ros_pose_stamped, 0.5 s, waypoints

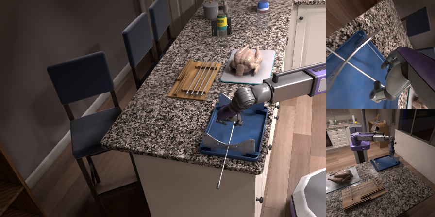R 488 499 115, -6 -36 -93, 97 21 -15, 17, tips 16 18 106, 18 65 105, 6 36 87, -8 31 78, -18 32 70. Base. Camera -77 1456 1072, 57 -57 -59, -77 -62 -16
pose: {position: {x: 0.4884, y: 0.4994, z: 0.1147}, orientation: {x: 0.606, y: 0.772, z: -0.165, w: 0.090}}
gripper: {position: 0.0175}
thumb: {thumb_x: 0.0163, thumb_y: 0.0180, thumb_z: 0.1063}
index: {index_x: 0.0180, index_y: 0.0647, index_z: 0.1048}
middle: {middle_x: 0.0059, middle_y: 0.0362, middle_z: 0.0870}
ring: {ring_x: -0.0085, ring_y: 0.0312, ring_z: 0.0781}
little: {little_x: -0.0184, little_y: 0.0322, little_z: 0.0702}
base: {forward: 0.0000, left: 0.0000, turn_left: 0.000}

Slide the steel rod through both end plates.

pose: {position: {x: 0.4872, y: 0.4848, z: 0.0818}, orientation: {x: 0.610, y: 0.766, z: -0.185, w: 0.077}}
gripper: {position: 0.0089}
thumb: {thumb_x: 0.0167, thumb_y: 0.0261, thumb_z: 0.1045}
index: {index_x: 0.0181, index_y: 0.0631, index_z: 0.1040}
middle: {middle_x: 0.0059, middle_y: 0.0363, middle_z: 0.0870}
ring: {ring_x: -0.0085, ring_y: 0.0303, ring_z: 0.0767}
little: {little_x: -0.0181, little_y: 0.0325, little_z: 0.0701}
base: {forward: -0.0001, left: 0.0000, turn_left: 0.000}
